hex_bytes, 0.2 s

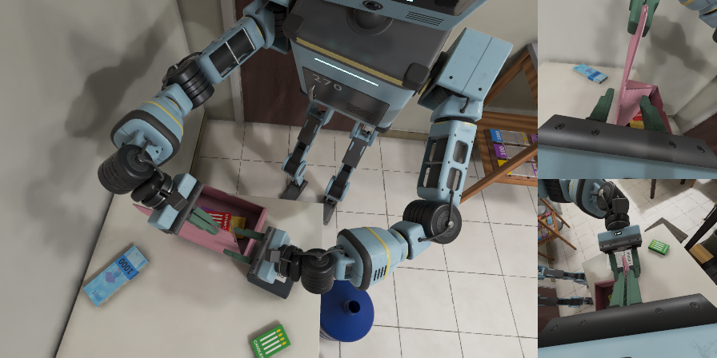R -104 633 198, 64 72 -27, -37 -2 -93, 2. L -66 731 193, -88 30 37, 39 -1 92, 46. Base. Camera 921, 2 90 44, 100 -2 0

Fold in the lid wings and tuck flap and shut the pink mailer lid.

800800800800800800FFF8377E689D801800801ED3800800800
